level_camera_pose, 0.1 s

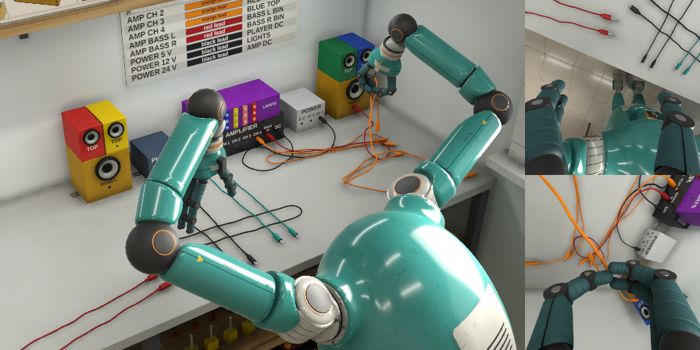R 311 1016 1920, -22 92 32, -81 -35 47, 0, tips 0 -8 130, 12 3 131, -12 3 131. L -94 974 1320, 0 100 0, 59 0 81, 126, tips 0 75 145, 12 -74 147, -12 -74 147. Base. Camera 1231, 1 56 83, 100 -2 0
R578754730478592532419465547000t500500500i500500500m500500500 L476743580500600500559500581126t500500500i500500500m500500500 B500500500

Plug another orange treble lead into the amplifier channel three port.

Rt500507496i500493496m500495497
